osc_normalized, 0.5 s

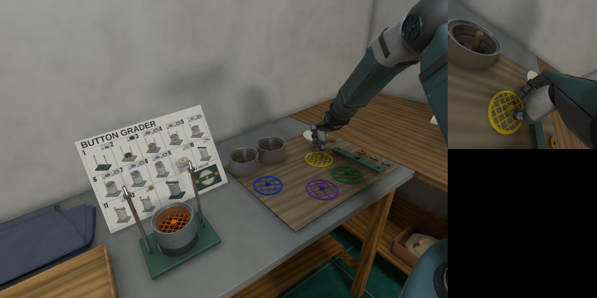R 514 -420 64, 0 0 -100, 72 -70 0, 29, tips 15 25 124, 21 69 125, 4 69 125. Base. Camera 177 376 586, 63 -58 -51, -72 -68 -11

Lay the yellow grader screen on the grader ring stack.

[0.007, 0.001, -0.212, 0.000, 0.000, 0.000, 0.59, 0.000, 0.037, -0.006, 0.000, -0.035, -0.006, 0.000, -0.024, 0.000, 0.000, 0.000, 0.000]
